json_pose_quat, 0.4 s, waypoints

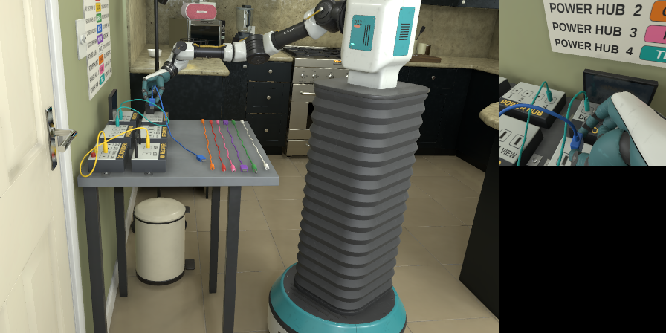R 486 -627 963, 34 51 -79, 86 -51 4, 7, tips 15 33 124, 15 64 125, 7 45 62, -11 43 55, -22 42 51. Base. Camera 1391 872 1338, -65 -68 -34, -73 68 6
{"arm": {"position": [0.486, -0.627, 0.963], "rotation": [0.144, -0.819, -0.473, -0.290], "gripper": 0.007, "thumb": [0.015, 0.033, 0.124], "index": [0.015, 0.064, 0.125], "middle": [0.007, 0.045, 0.062], "ring": [-0.011, 0.043, 0.055], "little": [-0.022, 0.042, 0.051]}, "base": [0.000, 0.000, 0.000]}

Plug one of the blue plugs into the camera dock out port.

{"arm": {"position": [0.489, -0.621, 0.938], "rotation": [0.142, -0.820, -0.473, -0.289], "gripper": 0.000, "thumb": [0.016, 0.045, 0.121], "index": [0.017, 0.051, 0.122], "middle": [0.007, 0.046, 0.063]}}
